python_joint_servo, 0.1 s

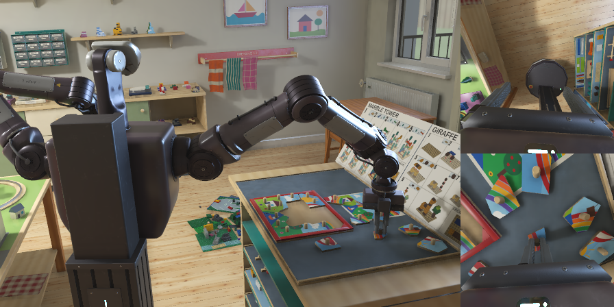R joints 15 125 -72 83 -39 39 -93, 160 -725 33, 0 0 -100, -20 -98 0, 11. L joints 162 43 -117 141 -65 51 -173, 283 138 205, 0 0 -100, 0 -100 0, 110. Torso joints 585. Base. Camera -983 -361 667, 95 6 -32, 5 -100 -4
right.servo_j([0.267, 2.186, -1.250, 1.457, -0.687, 0.680, -1.631])
right.gripper.move(0.011)
left.servo_j([2.824, 0.753, -2.040, 2.466, -1.132, 0.885, -3.012])
left.gripper.move(0.110)
torso.move(0.585)
base.move(0.000, 0.000, 0.000)

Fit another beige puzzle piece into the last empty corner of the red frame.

right.servo_j([0.265, 2.197, -1.246, 1.459, -0.691, 0.686, -1.633])
right.gripper.move(0.000)
